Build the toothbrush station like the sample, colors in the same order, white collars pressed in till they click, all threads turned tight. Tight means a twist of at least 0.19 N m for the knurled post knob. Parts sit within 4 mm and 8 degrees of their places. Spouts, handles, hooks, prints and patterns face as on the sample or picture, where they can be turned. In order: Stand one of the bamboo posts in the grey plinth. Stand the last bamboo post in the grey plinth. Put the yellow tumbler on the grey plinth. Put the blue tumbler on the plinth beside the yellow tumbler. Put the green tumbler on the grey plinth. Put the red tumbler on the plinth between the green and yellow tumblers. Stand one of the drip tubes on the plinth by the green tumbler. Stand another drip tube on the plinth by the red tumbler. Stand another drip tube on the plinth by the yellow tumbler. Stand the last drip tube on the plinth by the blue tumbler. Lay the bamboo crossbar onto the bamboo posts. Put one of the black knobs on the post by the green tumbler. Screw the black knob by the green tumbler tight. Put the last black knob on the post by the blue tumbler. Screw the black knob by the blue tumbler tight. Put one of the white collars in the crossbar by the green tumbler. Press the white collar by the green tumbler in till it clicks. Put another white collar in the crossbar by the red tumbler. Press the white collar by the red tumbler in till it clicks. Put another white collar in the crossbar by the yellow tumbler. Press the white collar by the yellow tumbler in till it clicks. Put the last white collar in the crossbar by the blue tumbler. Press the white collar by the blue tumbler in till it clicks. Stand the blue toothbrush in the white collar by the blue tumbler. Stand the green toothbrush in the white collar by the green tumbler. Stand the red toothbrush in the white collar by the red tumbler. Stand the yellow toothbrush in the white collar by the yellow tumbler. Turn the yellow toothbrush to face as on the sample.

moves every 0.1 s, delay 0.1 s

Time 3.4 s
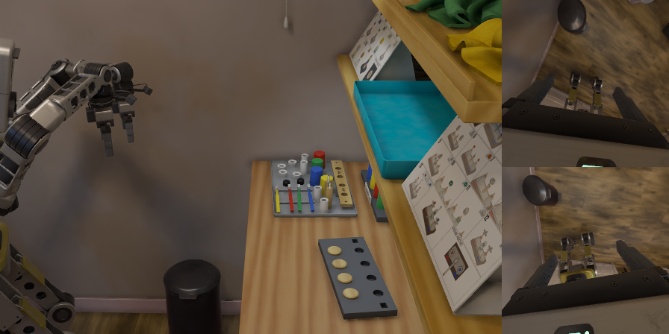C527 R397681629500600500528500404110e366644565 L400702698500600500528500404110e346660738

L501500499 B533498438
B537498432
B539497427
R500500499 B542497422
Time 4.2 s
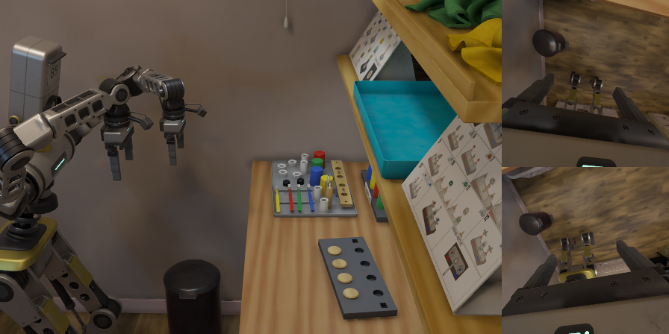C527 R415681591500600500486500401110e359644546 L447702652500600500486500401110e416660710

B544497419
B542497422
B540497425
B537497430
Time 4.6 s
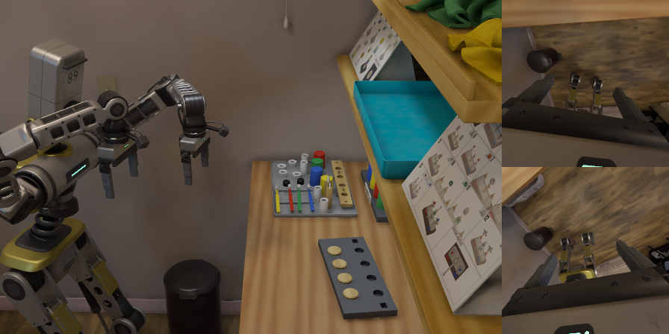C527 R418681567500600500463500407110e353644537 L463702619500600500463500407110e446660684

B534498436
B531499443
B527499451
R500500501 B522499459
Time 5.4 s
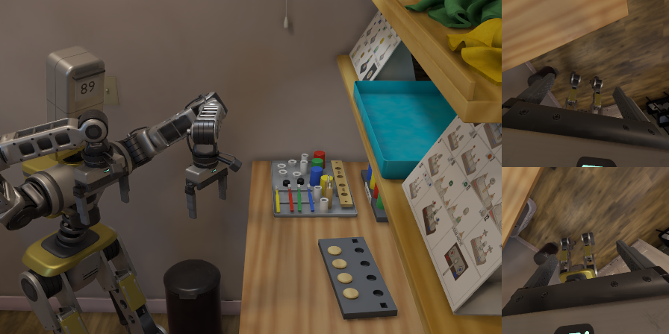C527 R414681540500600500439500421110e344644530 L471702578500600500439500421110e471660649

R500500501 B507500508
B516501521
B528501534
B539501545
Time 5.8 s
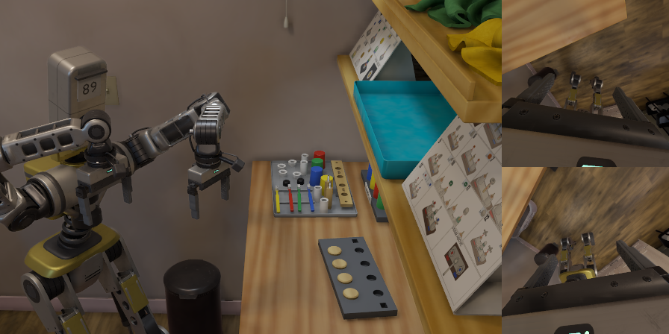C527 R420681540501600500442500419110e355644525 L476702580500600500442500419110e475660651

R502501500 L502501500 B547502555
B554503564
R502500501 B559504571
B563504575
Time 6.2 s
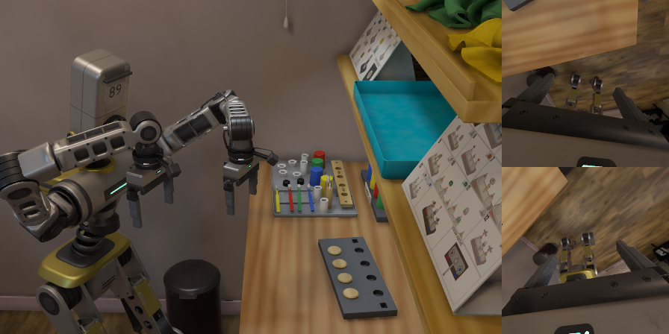C527 R452681539500600500457500410110e393644513 L500702588500600500456500410110e488660659

R501500500 B565505577
L500500501 B565505578
B563505576
B559504572
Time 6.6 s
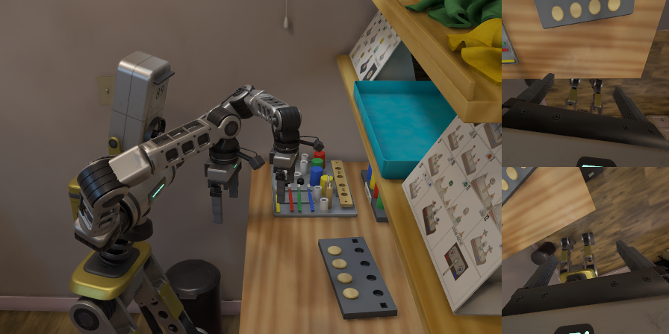C527 R495681547500600500478500402110e443644508 L531702605500600500478500402110e501660671

B553503565
B546503556
B538502546
L499500499 B529501535
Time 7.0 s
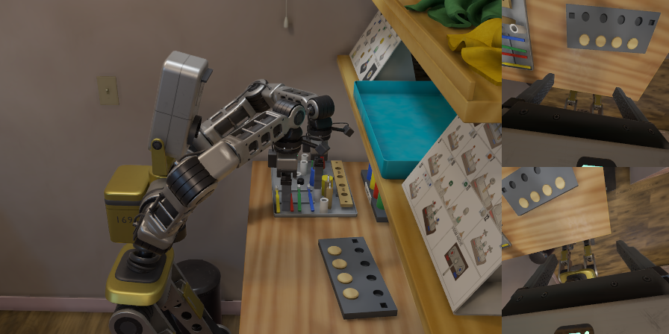C527 R527681560500600500497500400110e480644512 L551702624500600500496500400110e509660683

B519500523
B508500510
R498499498 L499499499
hold
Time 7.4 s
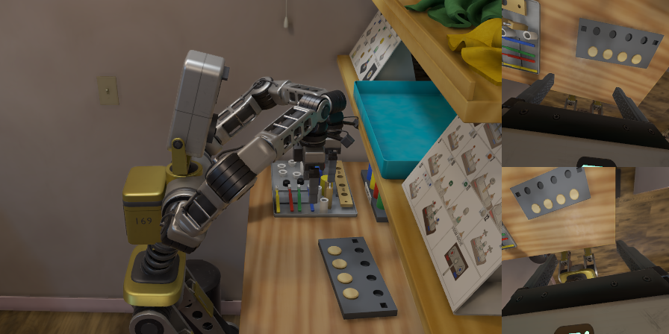C527 R536681565500600500502500400110e489644513 L556702631500600500502500400110e511660686

R499500499
hold
hold
hold
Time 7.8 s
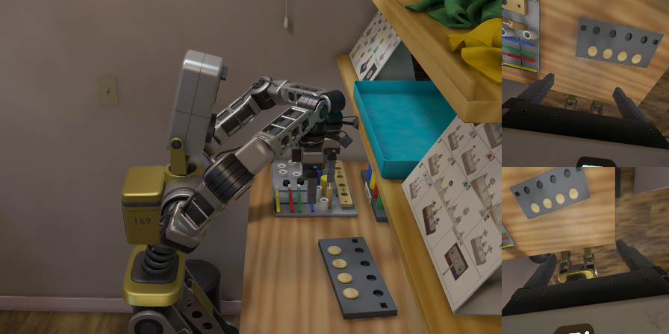C527 R535681565500600500502500400110e488644513 L556702630500600500502500400110e511660685

L493502503
L485504506
L472507512
L461511516
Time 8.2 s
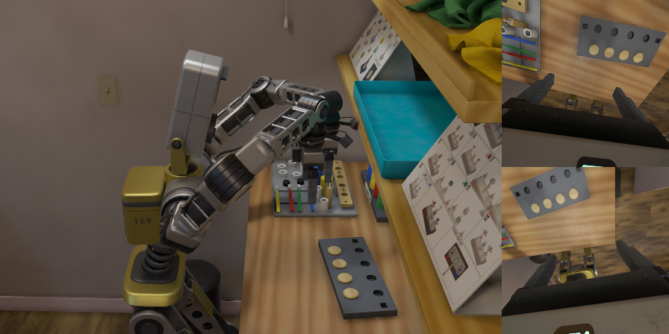C527 R535681565500600500502500400110e488644513 L552703632500600500502500400110e508660691

L457512518
L459511517e477503530
L467509514e481502522
L477507510e486502515
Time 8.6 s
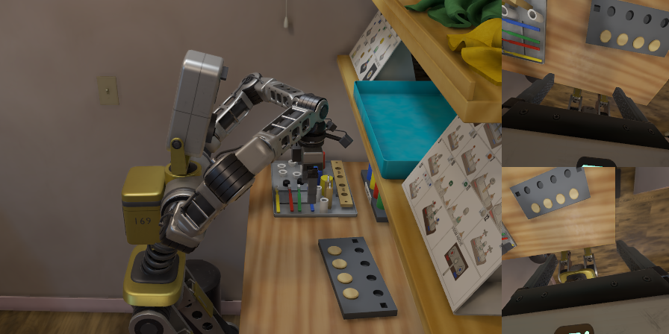C527 R535681565500600500502500400110e488644513 L535708640500600500502500400110e500662704

L488504505
L495501502
hold
hold
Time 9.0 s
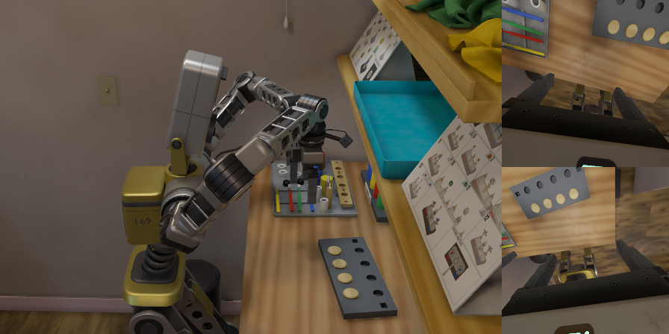C527 R535681565500600500502500400110e488644513 L530710642500600500502500400110e498662707

hold
B500500497
B500500487
B500500473
R500500499 L500500499 B500500459
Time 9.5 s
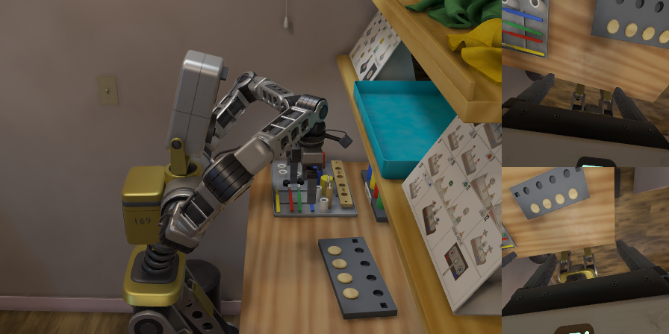C527 R534681563500600500500500400110e485644511 L531710640500600500500500400110e502662704

B500500447
R499500499 L500500499 B500500437
R499500499 B500500430
L500500499 B500500426
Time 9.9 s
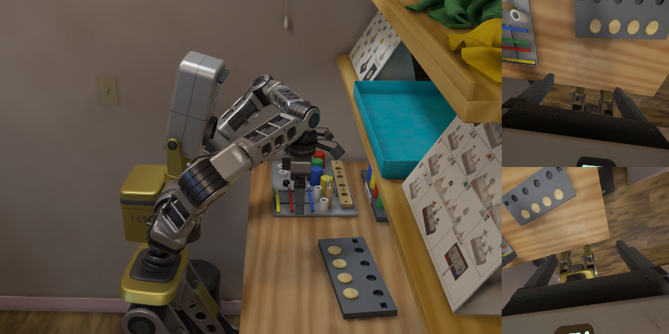C527 R526681548500600500483500401110e467644505 L536710625500600500483500401110e519662692

B500500425
B500500426
R500500500 B500500430
B500500437
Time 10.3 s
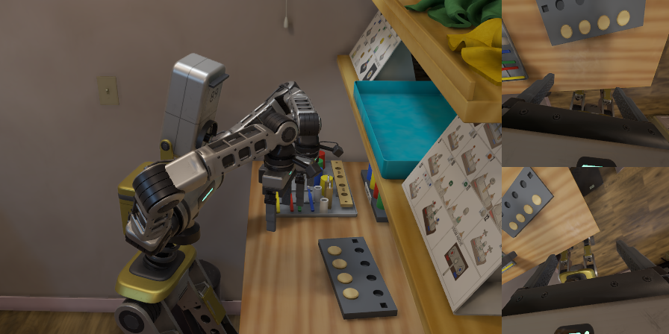C527 R510681529500600500460500408110e445644502 L538710601500600500460500408110e536662673

B500500447
B500500459
R501500501 B500500472
L501500501 B500500486
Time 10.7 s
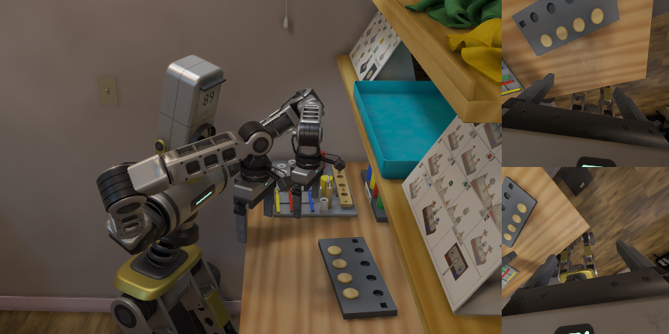C527 R500681522500600500449500414110e432644502 L537710590500600500449500414110e544662661

R501500501 L501500502
hold
hold
hold
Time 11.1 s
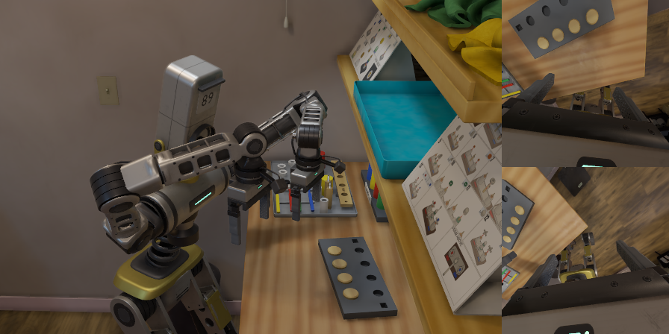C527 R499681521500600500448500415110e431644503 L537710589500600500448500415110e544662660

L501501505500498500500
L504503513500494500460
L507505524500489500460
L510507533500485500460
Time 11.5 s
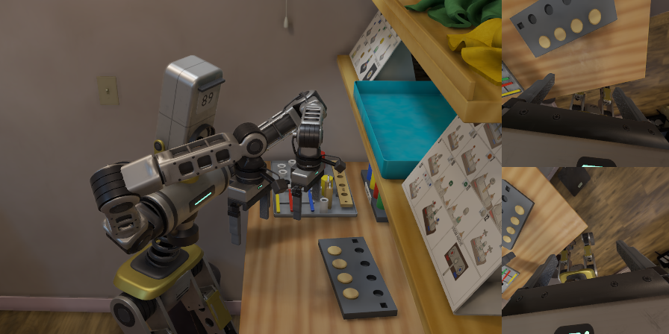C527 R499681521500600500448500415110e431644503 L538711593500600500453500412080e544664666

L511509540500482500467
L512509543500480500500e488518540
L512509544500480500500e485519539
L512510543501480500500
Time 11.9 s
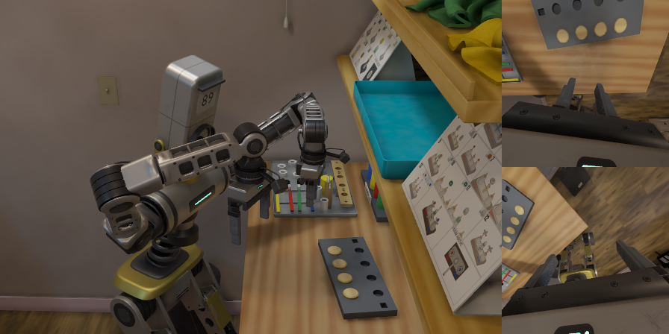C527 R499681521500600500448500415110e431644503 L544714609500600499478499402037e540672683

L512511544501480500500
L511511544500480500500
L511511544500480500500
L510511544501480500500
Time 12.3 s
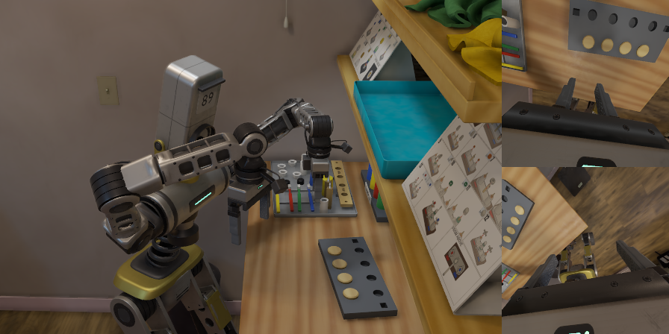C527 R499681521500600500448500415110e431644503 L549719628500600499508499400037e533685698

L511511544501480500500
L510511542501481500500
L508510534501485500500
L506507525501488500500
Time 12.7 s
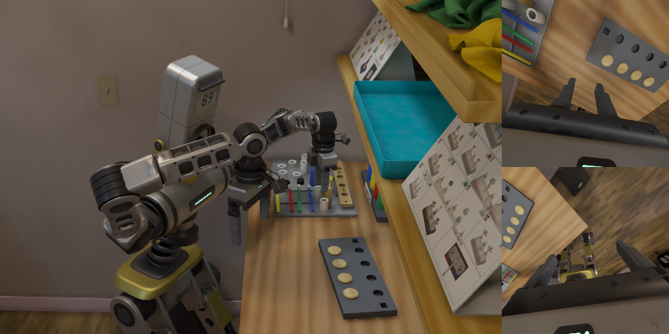C527 R499681521500600500448500415110e431644503 L554724646500600500536500407037e525698706

L506506521500490500500
L506506521500490500500
Re499500500 L507508528500487500500e483511509
L509510537501483500500e478510512
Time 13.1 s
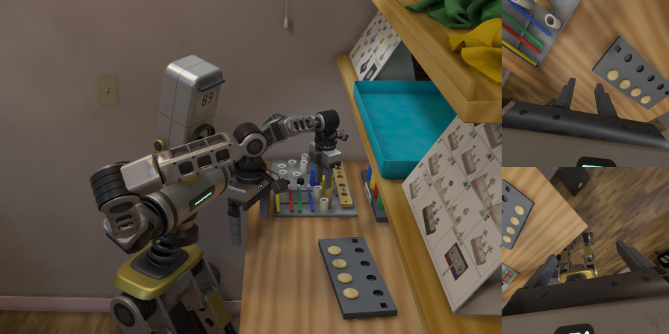C527 R499681521500600500448500415110e431644503 L557726655500600500550500413037e520703710

L510512544501481500500e476509511
L510512544500480499500e475507510
L510513544500480499500e476502509
L510514544500480500500e478495508
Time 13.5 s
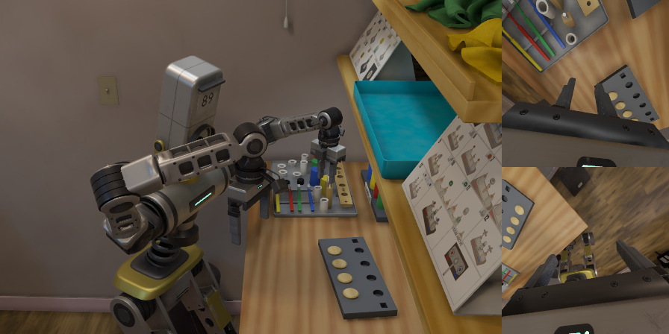C527 R499681521500600500448500415110e431644503 L562731673500600500572500431037e509706715

L511516543501481500500e480491507
L511517542501481500500e483486506
L509519537500483500500
L507521530500486499500
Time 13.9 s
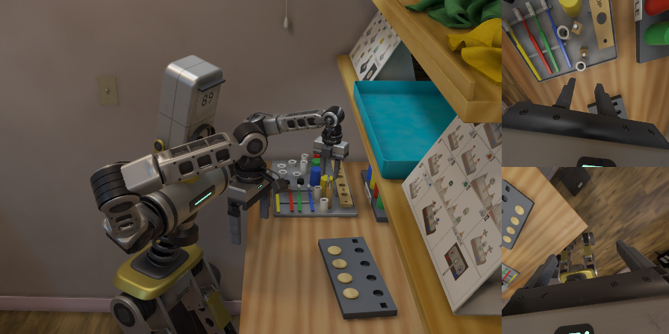C527 R499681521500600500448500415110e431644503 L567738691499600500589501454037e502702717

L504519519501491499500
L502513510501496500500
L501507504
L501503501500499500500
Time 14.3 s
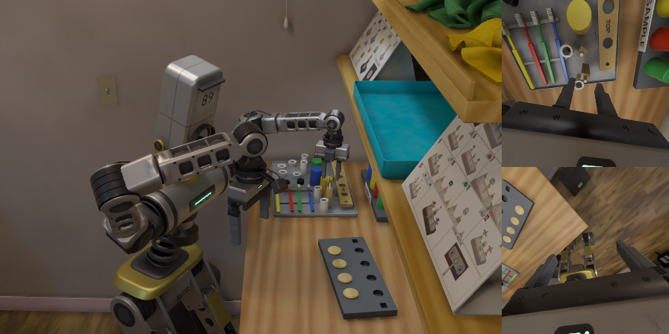C527 R499681521500600500448500415110e431644503 L569745699500600500594500465037e501702718

hold
hold
hold
L499503499500498500500
L499508499500496500500
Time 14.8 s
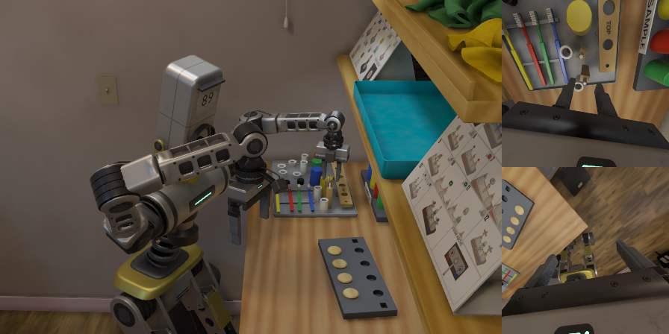C527 R499681521500600500448500415110e431644503 L570746699500600500594500466037e501702718

L499520499499496500500
L500530499499497500500
L500530500
L500523500
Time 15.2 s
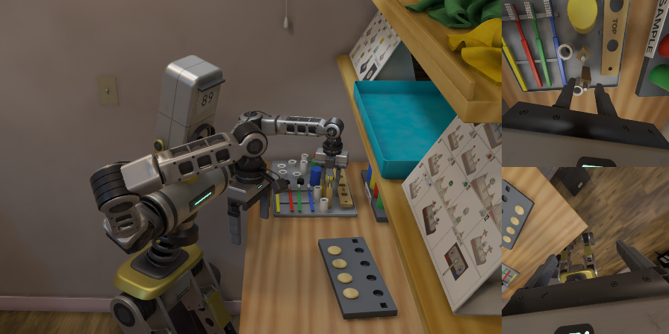C527 R499681521500600500448500415110e431644503 L569755698499600500596500471037e500701718

L500513500
L500506500500500500477
hold
L500501500
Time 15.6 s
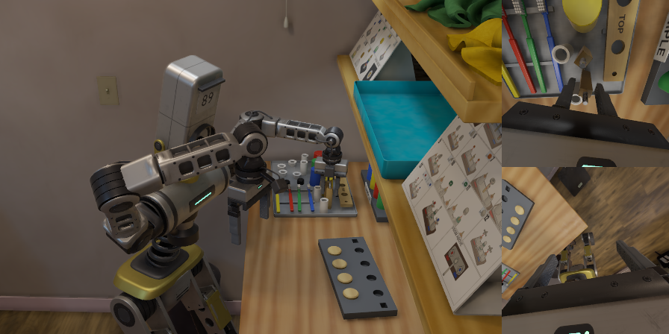C527 R499681521500600500448500415110e431644503 L569760698499600499596500471019e500701718

Le498503500
hold
L500501500500500500493
L500501500500500500504
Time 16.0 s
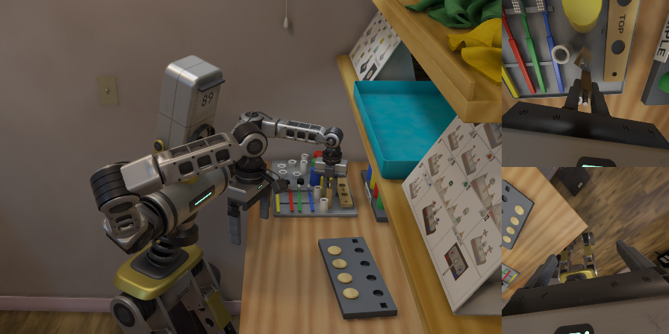C527 R499681521500600500448500415110e431644503 L569760698500600500596500471019e500702718

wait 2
L501496499
L502491497500501500500
L504487493500502500500
L507485488500503500500
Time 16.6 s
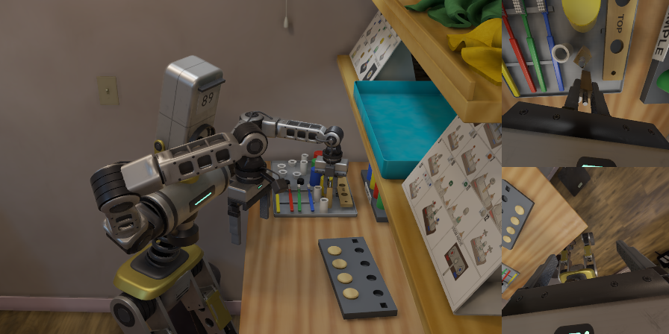C527 R499681521500600500448500415110e431644503 L570758698500600500595500470019e501701718

L511484479500505500500
L515485470500508500500
L517488459500511500500
L516491451500513500500
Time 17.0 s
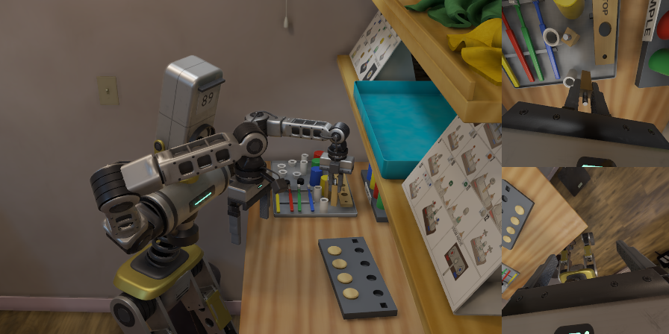C527 R499681521500600500448500415110e431644503 L575751685500600500591500459019e510701715

L514493446500514500500
L512494444500514500500
L510495443500514500500
L509495443500514499500
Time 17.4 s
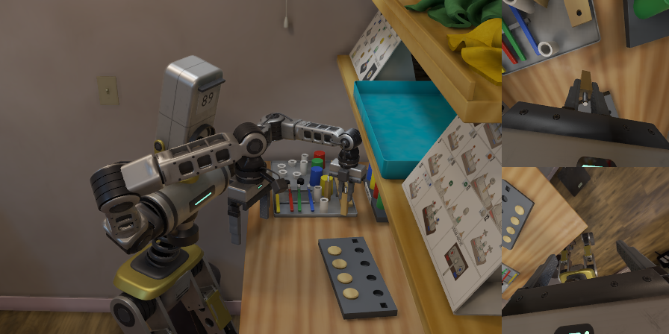C527 R499681521500600500448500415110e431644503 L579749664500600500582500443019e525700707

L509496443499514499500
Re500500499 L509496443499514500500e535495470
L509496442500514500500e535493466
L509495443500514500500
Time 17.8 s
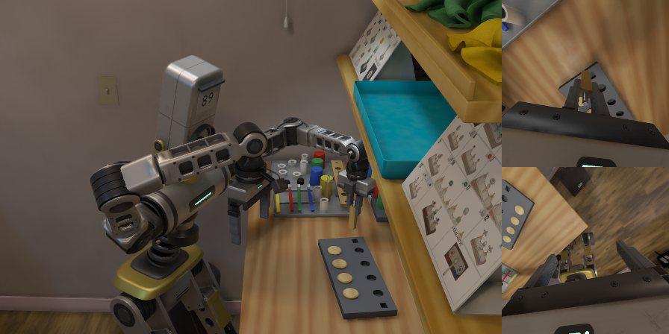C527 R499681521500600500448500415110e431644503 L582746636500600500567500426019e539699693

L508497444500514500500
L508498445499513500500
L509499444499513500500
L509499443500514500500
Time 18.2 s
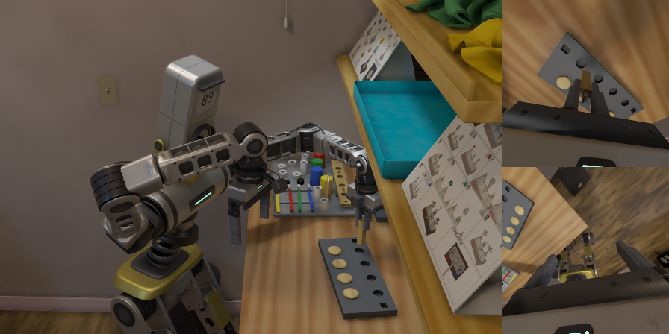C527 R499681521500600500448500415110e431644503 L584746615499600500553500415019e551698675

L509499442500515499500
L509500443499514499500
L509501443499514499500
L509502443500514499500
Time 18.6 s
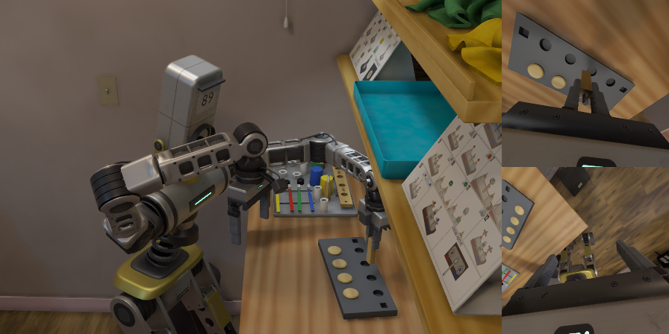C527 R499681521500600500448500415110e431644503 L587746590499600500534500406019e556697652

L508505444500514500500
L508508448500513500500
L507513459499510499500
L505516470499507499500
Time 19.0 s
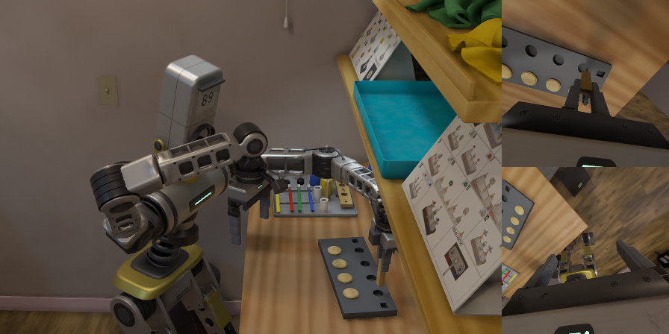C527 R499681521500600500448500415110e431644503 L590748567499600500515500401019e555698628

L503514483500504499500
L502509492500502500500
L501505498
hold
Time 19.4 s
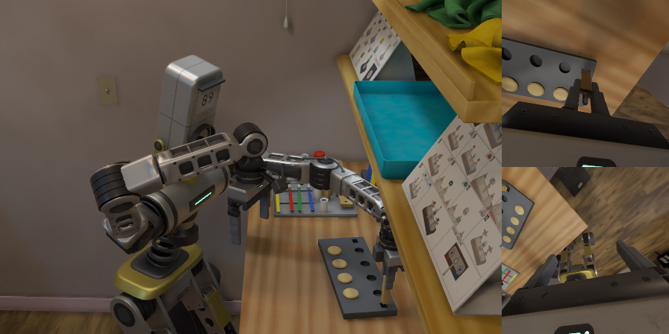C527 R499681521500600500448500415110e431644503 L590753561500600500509500400019e553700622

hold
hold
hold
L499503501500500499500
L498507501
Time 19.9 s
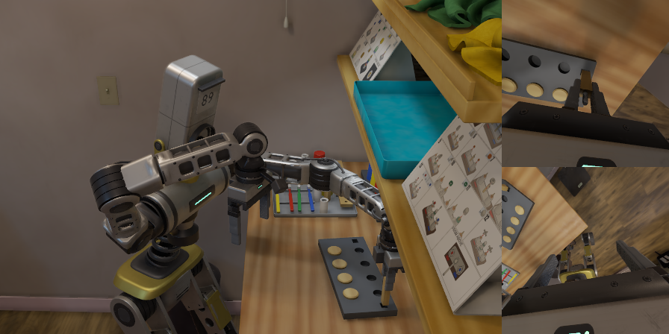C527 R499681521500600500448500415110e431644503 L590754561500600500509500400019e553700623

L498510501
L500511500
L500514500
L500519500500501500500
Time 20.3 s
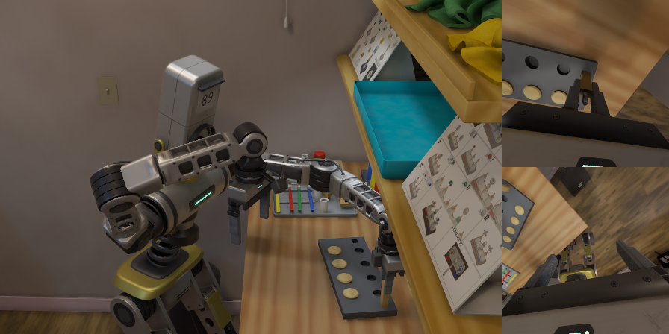C527 R499681521500600500448500415110e431644503 L590758561501600499509499400019e553702624

L500521500
L500519501
L500519501
hold
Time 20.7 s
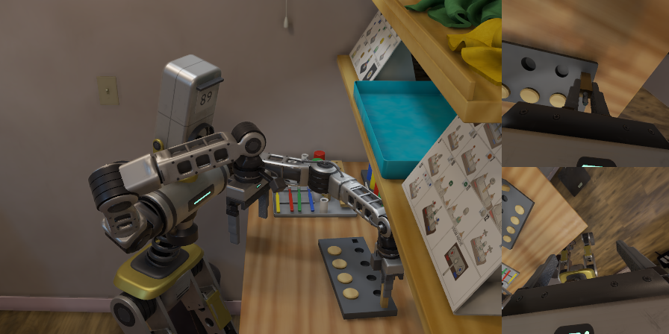C527 R498681521501600500448500415110e431644502 L590759561501600499509499400019e553703623

hold
L500510501
L500502501500500501518
L500500501
hold
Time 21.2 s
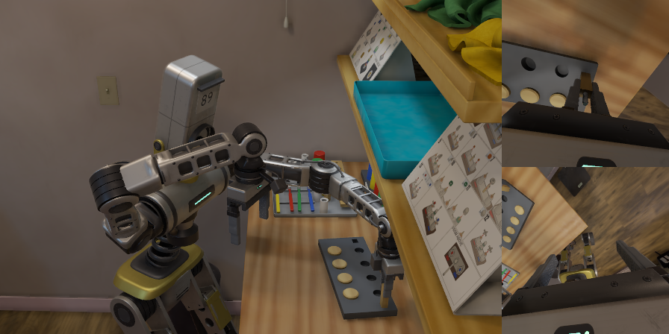C527 R499681521500600500448500415110e431644502 L590760561500600499509499400036e554703624

hold
L500498500
L500494500
L498489500500499500500
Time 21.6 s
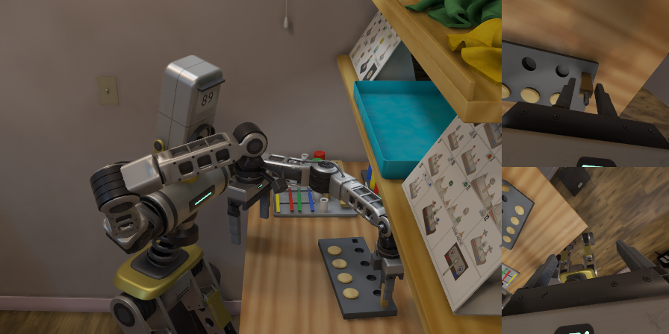C527 R499681521500600500448500415110e431644503 L590759561500600499509499400037e554703624

L495484502
L492482504500498500500
L488482506500497500500
L484483509500496500500e503487519
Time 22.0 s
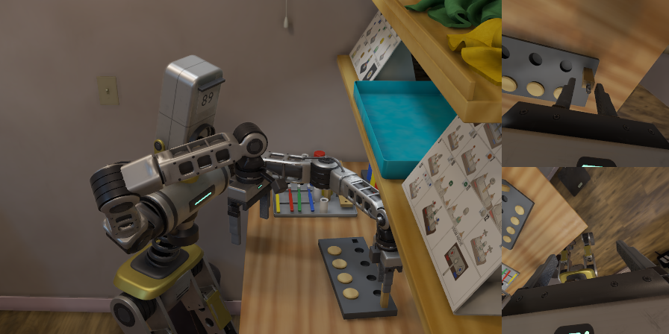C527 R499681521500600500448500415110e431644503 L587752562500600499511499401037e555699628

L482486520501495500500e503490531
L481487533501493500500
L483490545500491500500
L485492553500490501500
